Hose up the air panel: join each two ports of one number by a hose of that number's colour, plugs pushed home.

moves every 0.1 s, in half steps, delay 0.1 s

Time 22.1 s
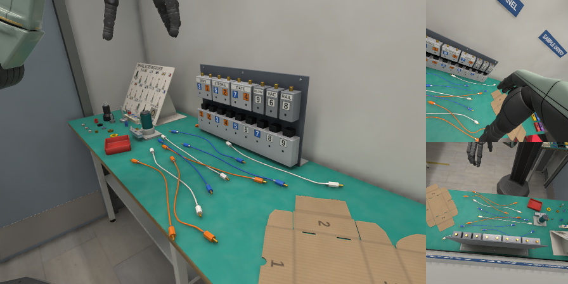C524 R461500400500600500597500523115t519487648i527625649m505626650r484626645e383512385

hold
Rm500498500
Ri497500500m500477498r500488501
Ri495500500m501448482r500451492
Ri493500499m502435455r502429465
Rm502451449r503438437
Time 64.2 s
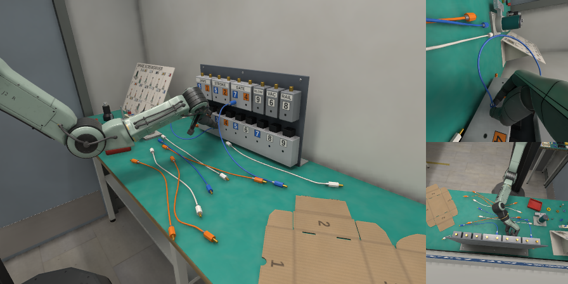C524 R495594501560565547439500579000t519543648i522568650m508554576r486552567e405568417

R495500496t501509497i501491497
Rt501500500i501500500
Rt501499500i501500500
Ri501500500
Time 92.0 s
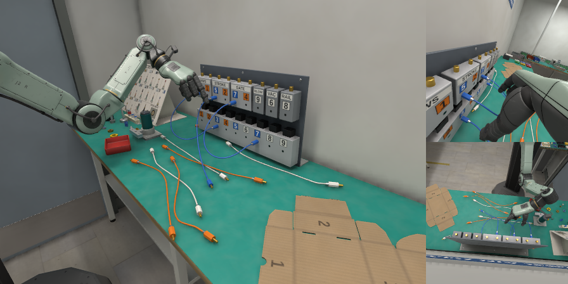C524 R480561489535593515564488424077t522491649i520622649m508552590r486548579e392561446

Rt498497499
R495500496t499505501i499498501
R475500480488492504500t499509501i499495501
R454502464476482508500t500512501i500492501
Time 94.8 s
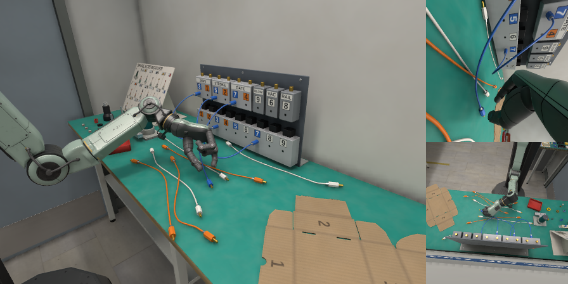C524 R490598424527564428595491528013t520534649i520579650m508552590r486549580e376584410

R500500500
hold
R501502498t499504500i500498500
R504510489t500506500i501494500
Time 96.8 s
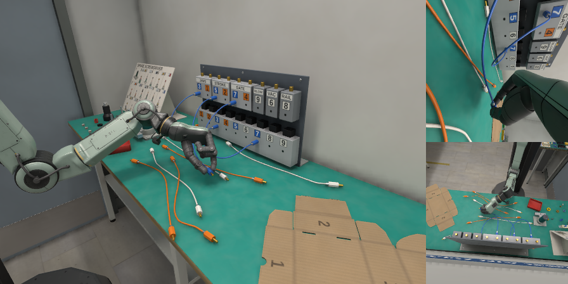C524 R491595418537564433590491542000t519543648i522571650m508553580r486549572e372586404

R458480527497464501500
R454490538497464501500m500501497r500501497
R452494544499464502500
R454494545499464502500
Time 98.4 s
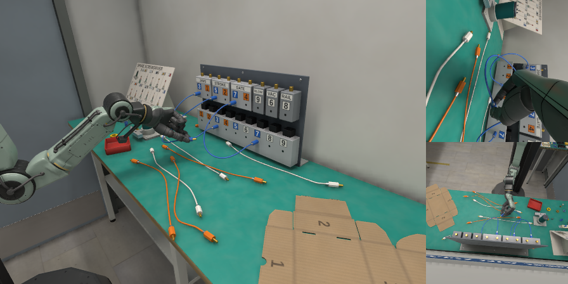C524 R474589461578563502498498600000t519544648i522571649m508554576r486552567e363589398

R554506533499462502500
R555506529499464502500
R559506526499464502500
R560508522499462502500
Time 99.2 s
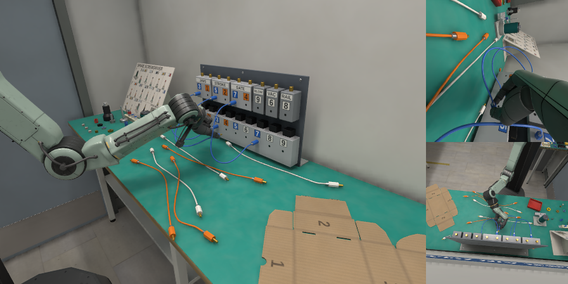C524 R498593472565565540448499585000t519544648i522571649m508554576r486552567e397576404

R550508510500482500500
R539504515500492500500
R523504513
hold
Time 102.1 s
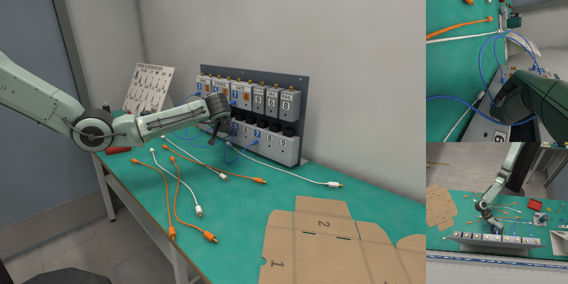C524 R513594479560565547439500579000t520544648i522570649m508554576r486552567e418559409

R496500499
R493500495
Rt503523491i504477491m500500502r500498503
Rt502506498i501493498m500498508r500498506
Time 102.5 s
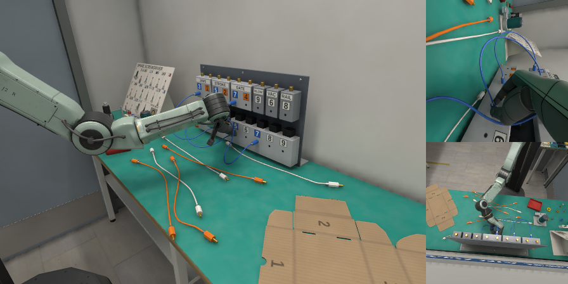C524 R513594479561564547439500579000t519544648i522570649m508554576r486552567e416561409

Rt500494500i498505500m500499508r500496509
Rt500492501i497506501m500498510r500499507
Rt501492501i498507501m499500507r500499507
Ri499504501m499499504
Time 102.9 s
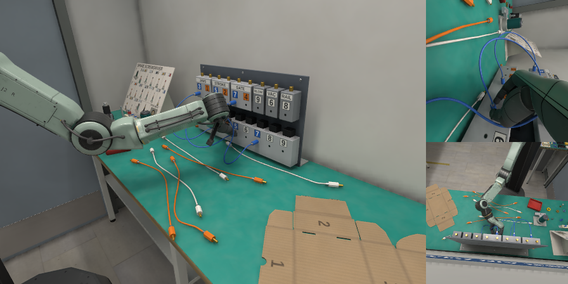C524 R512594478561564547439500579006t519538648i521575650m508552586r486549576e416561408

Rt500498500i499501500m500500502
R499498497t500501500m500500501
R490486492t500501500i500499500
R478474483501502503500
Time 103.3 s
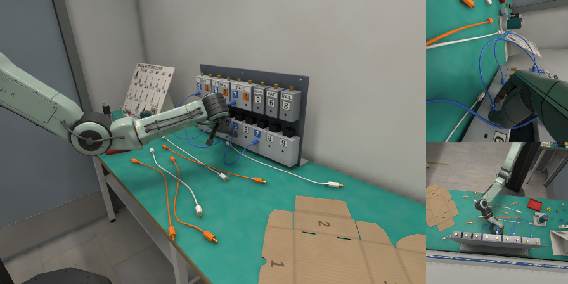C524 R511593478561564547439500579010t520536649i520577651m508552589r486549579e415562408

R461468473502508511500
R444470466501516520500
R444476468502520524500
R449484470503522527500
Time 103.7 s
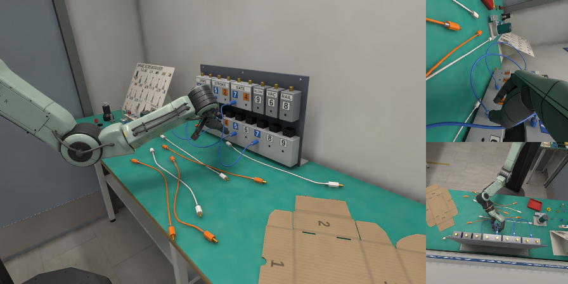C524 R501586471557571541448492585009t520536649i521577651m508552589r486549580e407570404

R453490472504522529500
R453492472503522531500
R453492472503522531500
R453494472502522529500
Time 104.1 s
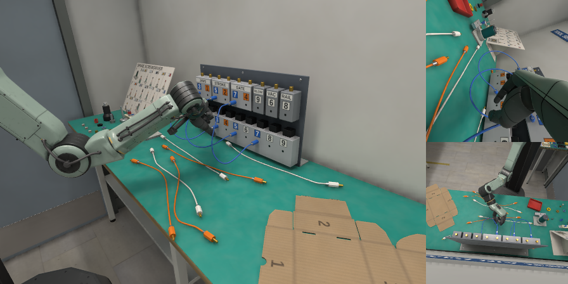C524 R491585465548581535465481592009t520536649i521577651m508552589r486549580e402574402

R453494472502522529500
R453494472503522531500
R453494472503522531500
R457494473503520527500
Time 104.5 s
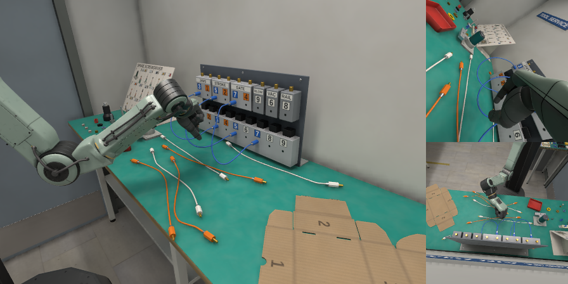C524 R480584458534589530486474595009t520536649i521576651m508552589r486549580e395578399

R474496484501512515500
R491500495500504506500
hold
hold
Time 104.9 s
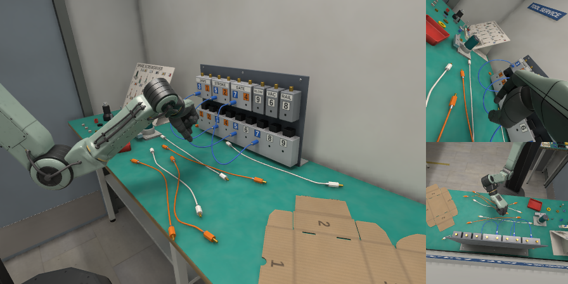C524 R475583455527592528496472596009t520536649i521576651m508552589r486549580e391580398

hold
hold
Rt500499500i500502500
Rt500489502i499514502
Rt499471503i498531502
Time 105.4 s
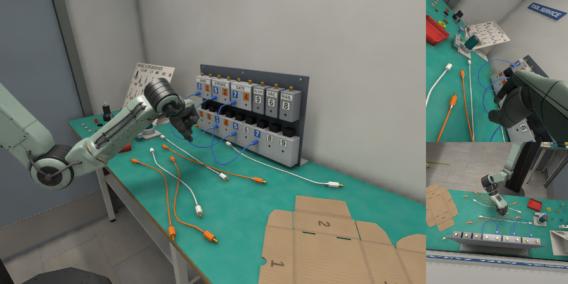C524 R475583455527592528496472596010t520536649i521577651m508552589r486549580e391580398

Rt500460500i499538499
Rt500464497i500535495
Rt501476495
hold
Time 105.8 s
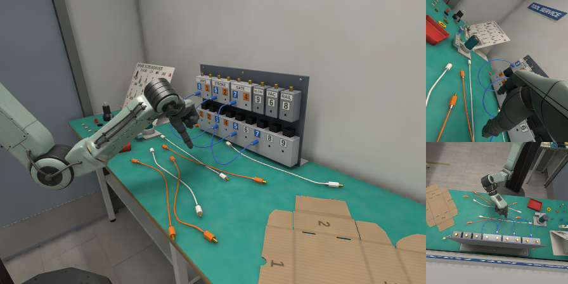C524 R475583455527592528496472596070t519495650i519616651m508552589r486549580e391580398

Ri500506498
Rt500498500
hold
R498500499499502502500t500507501i500499500
R482500491500508511500t500511502i500495501
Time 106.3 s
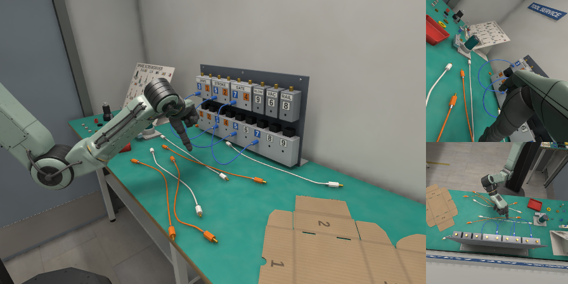C524 R475583455527592528496472596081t520486647i520622649m508552589r486549580e391580398

R463502484502518522500t500513501i500492500
R456508497502522529500t500512500i500493499
R457518518504522529500t500511500
R459524530504522529500t500510500i500495499
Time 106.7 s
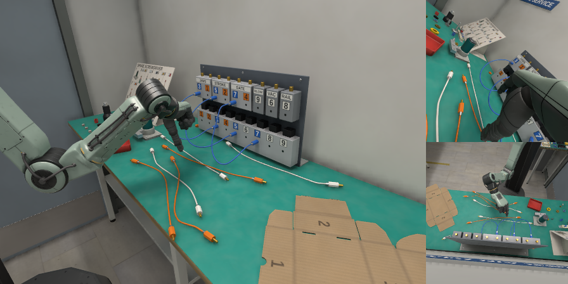C524 R468584453517595527511471595062t520500649i520611651m508552589r486549580e387582397

R458524531502524529500t500509497i500493500
R458522531502522529500t500511489i499490496
R458522531502522529500t501511484i500489490
R461524530504522529500t501508484i501490485
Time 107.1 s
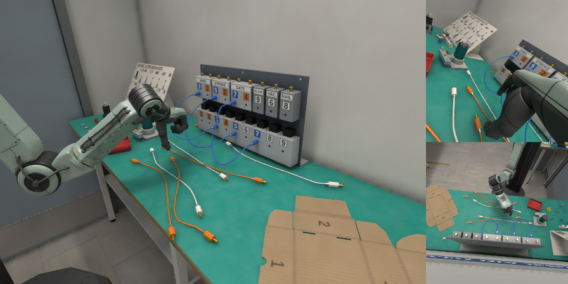C524 R458589460501596527534474591045t520514646i520603649m508552589r486549580e380585398

R463526531504522529500t502505489i503491484
R462526533502522529500t501506495i502491490
R464526534502522529500t501507498i502490495
R471528538502524529500t500508499i501491499
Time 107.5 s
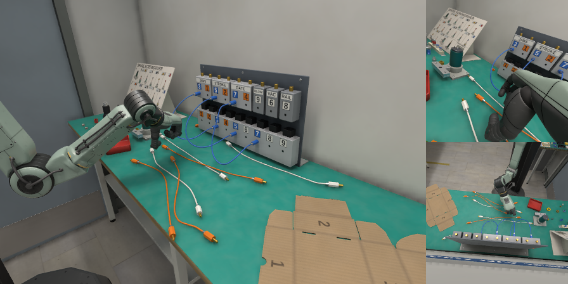C524 R448596468482593531556484581027t522524629i522588631m508552589r486549580e371587399

R480528542504524529500t500508500i500495500
R495526541503522527500t500498501i500499500
R513522539502520522500t501503498i502492497m500500498r500500498
R523516534503514516500t500498500i500498500m500501500r500500501
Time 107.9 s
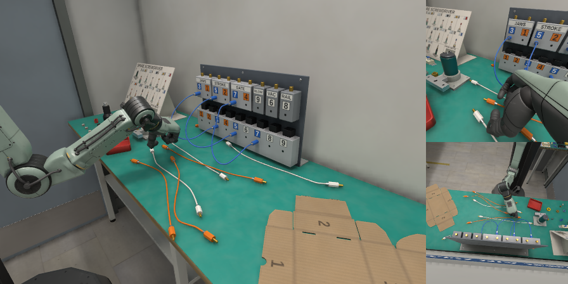C524 R444601476470588536570495571016t522531629i523581631m508552589r486549580e370587401

R527512525503506510500t500503500m500500501r500500501
R519506513t500504499i500498500m500500501r500500501
R505500504500502500500t501510496i502490496m500500496r500500496
Rt500501500i500501500m500501500r500500499
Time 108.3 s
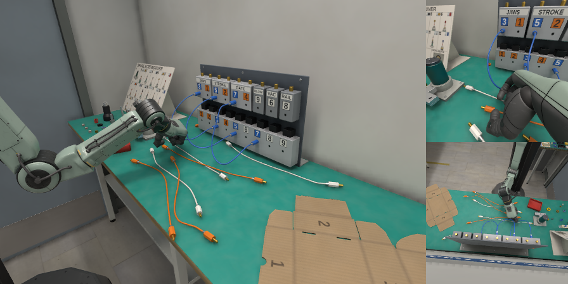C524 R449604482464585540574500567014t522532629i523578630m508552590r486549580e375586403

Rm500500501r500500501
R500500500
hold
hold
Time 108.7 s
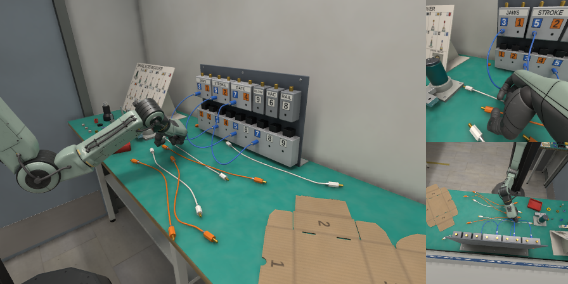C524 R448603482465585540575500566013t522534628i523579630m508553589r486549580e375586403

R494512504t500503500i500498500
R489526511t500505500i500496500
R486534514i500496500
R489534511i501496500
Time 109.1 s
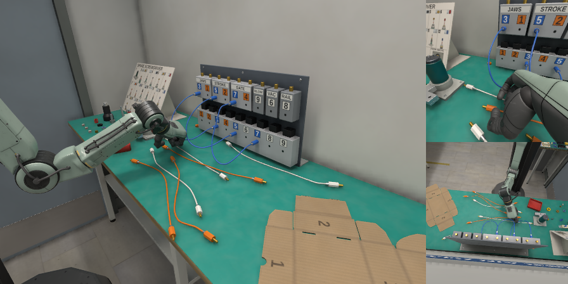C524 R447607484465585540575500566009t522536629i523577630m508552589r486549580e373586403

R493528506
R497520503t500501500i500498500
Rt500498500r500500499
R498506499t500501499i500496499m500500497r500500497
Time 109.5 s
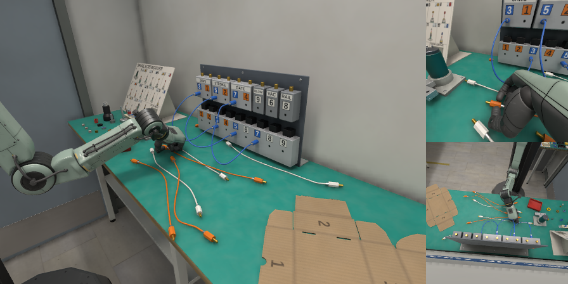C524 R446612485465585540575500566006t522538629i524574630m508552589r486549580e371587403

Rt500505497i501493497m500500496r500500496
Rt500505498i501494498
Rt500507498i501494498m500500496r500500497
R498500499m500500496r500500497
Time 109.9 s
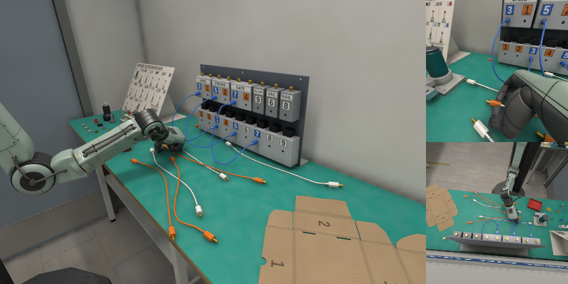C524 R446612485465585540575500566002t523540627i524570629m508552586r486549576e371587403

R500484500t501507498i501494498m500500496r500500497
R500462500500504500500t501505498i501495498m500500496r500501497
R495438496500518500500t500503499i500497499m500500496r500501497
R486426486500528504500r500501497
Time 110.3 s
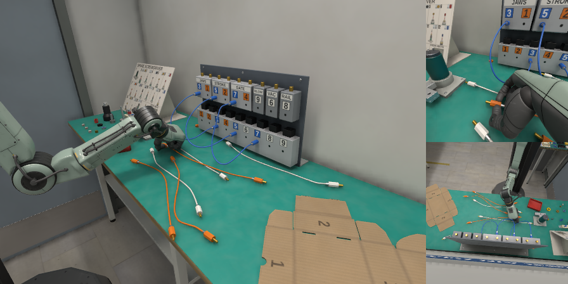C524 R446607485467585541577500564001t522541628i525569630m508552580r486549573e370587403

R480434469500534504500t500504499m500501497r500501497
R479450454499538504500i501495498r500501497
R494450449499538504500t501506498m500501498
R514444450499538504500i501494497r500501498
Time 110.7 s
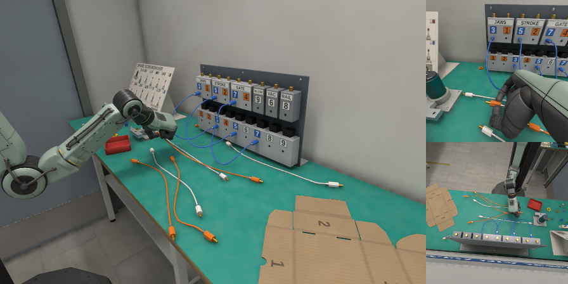C524 R442593478477584548591502541002t522541628i524569630m508553577r486551569e363589399

R528442453499538504500t501507497i501493497
R531442456499536504500t501507497
R531442456499538504500t501508497i501492497
R533440457499538504500
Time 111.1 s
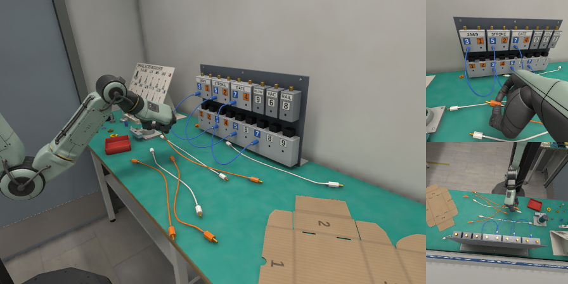C524 R448582469488584553599504517001t522541628i524569630m508554576r486551568e365588400

R536440460499538504500
R540442466497538503500
R549446478497538503500
R556450493499538504500
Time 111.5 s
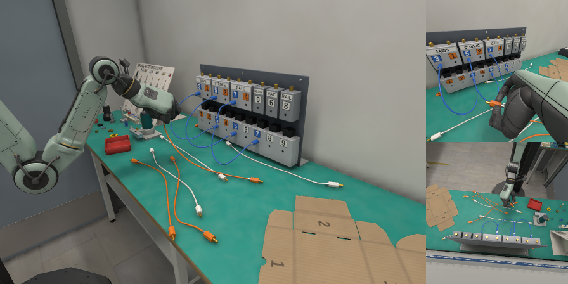C524 R457567460503584554598507484001t522541628i524569631m508554576r486552568e377585406

R563462513499538504500
R566476529497538503500
R565488543497538503500
R562496551499538504500
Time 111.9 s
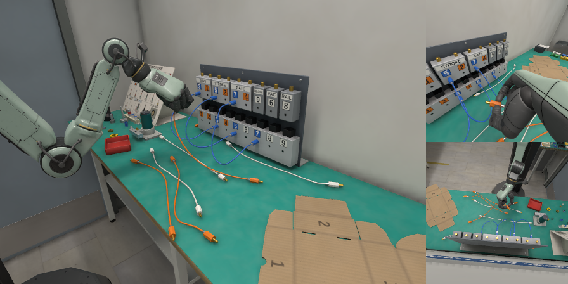C524 R470560462514585551591510459001t522541628i524569631m508554576r486552568e387579415

R561502553499538502500
R561504555497538501500
R559508554497538501500
R559514554499538502500
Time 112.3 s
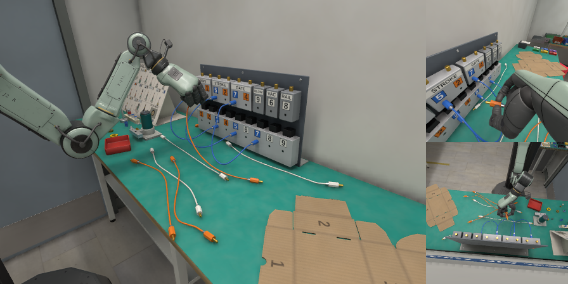C524 R484560473526586545575511435001t522541628i524569631m508554576r486552568e395571427

R556524551499536502500
R552530545499530502500
R544524538499518502500
R534514528500508500500
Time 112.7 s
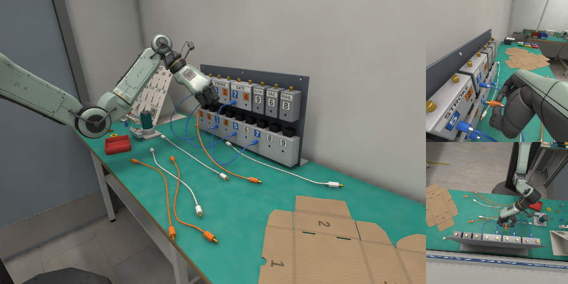C524 R496565483535586536555512418001t522541628i524569631m508554576r486552568e401560439

R520506516
hold
R500502500500500500500t501507497i501494496
Rt501504499i501496498m500501499
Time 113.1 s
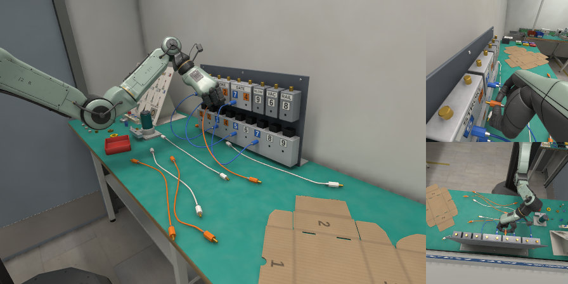C524 R501567487536587535552512416001t522541628i524569631m508554576r486552568e404556442

Rt501503499i501497498m500501500
R500500500t501504498i501496498m500500501r500500501
R503500503t501506497i501495497
R506500507500502500500i501494497m500499500
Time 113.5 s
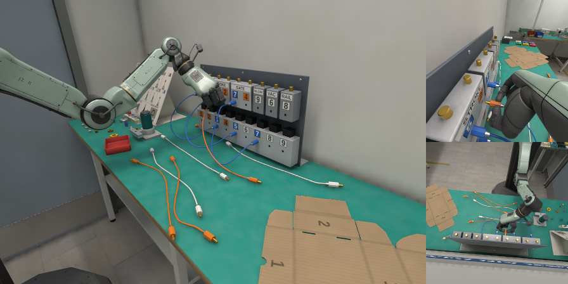C524 R501567487536587535552512415002t522541629i525569630m508554576r486552568e404556442

R506498507t501507497m500500499r500500499
R506498507
R505498504i501493497
R505500504
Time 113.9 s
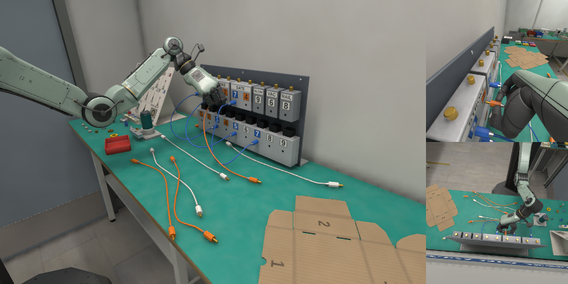C524 R503567489536587534551512415001t522541628i525569630m508554576r486552568e405554443

R505500504
R505500504t501508497
R504500506t501509496i501491496
R505500508t502512495i502489494
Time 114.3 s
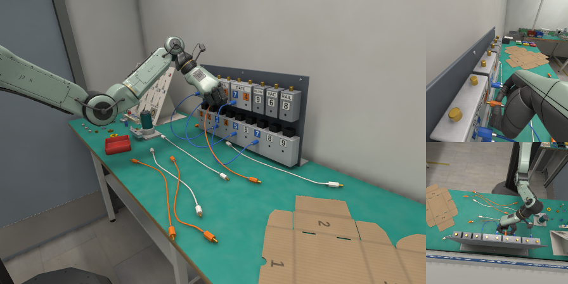C524 R504567490536587534551512415001t522541628i525569630m508554576r486551567e406553443

R508500512t503514494i503487493
R512500513t503515493i503486492
R512500513t503517491i503484490
R514500514t504518491i502482489
